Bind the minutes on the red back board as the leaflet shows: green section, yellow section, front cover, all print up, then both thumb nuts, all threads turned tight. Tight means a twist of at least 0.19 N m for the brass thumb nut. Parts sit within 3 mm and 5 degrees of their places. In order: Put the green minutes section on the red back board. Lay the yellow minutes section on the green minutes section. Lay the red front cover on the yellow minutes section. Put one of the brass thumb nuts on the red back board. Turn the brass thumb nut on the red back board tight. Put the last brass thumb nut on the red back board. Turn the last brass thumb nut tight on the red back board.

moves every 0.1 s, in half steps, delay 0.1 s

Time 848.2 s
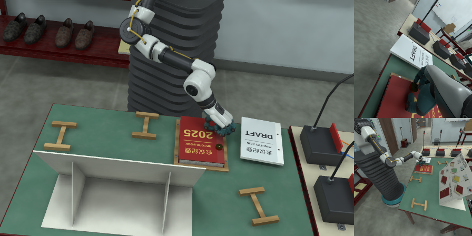C542 R563748505499600499599501484017t517524606i517569607m506544574r490540566l478539559e485687563

R503500500503412500500t501505500i501496501
R504500502504408499500i500500501
R504500502503406497500
R503500503502412499500t500502500i500500499
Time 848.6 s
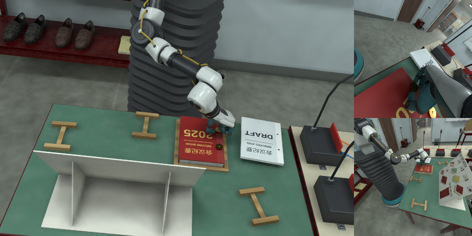C542 R564748505499600500588500547014t518528607i517571609m506544574r490540566l478539559e501684555

R502498506500432500500t499498500i501495498
R500500506501482502500t499501499i501491497m500500498r500500498l501500499
R495500504501536502500t500504498i502489496m500500497r500500497l501500497
R492500499498576501500t500506497m500500497r500500497
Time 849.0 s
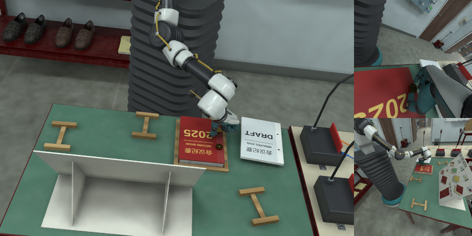C542 R565748505500600501580500560016t517526606i517570609m506544573r490540564l479539558e507683553

R492502499498592501500m500500497r500500497l501500497
R494500502500594500500m500500497r500500497
R495500504499594498500t502503499m500500497r500500497l500501498
R497500503499590498500m500500497r500500497l500500498
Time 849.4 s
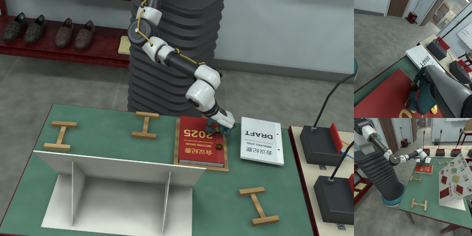C542 R564748505499600501600501501012t516529605i517568608m506544569r490540561l479540555e488686560

R497498503499588498500m500500497r500501497l500500498
R497498503499586498500m500500497l500501498
R500500503497588497500t501504499i501495499m500500497r500501498l500501498
R501500504497592500500m500500497r500501498
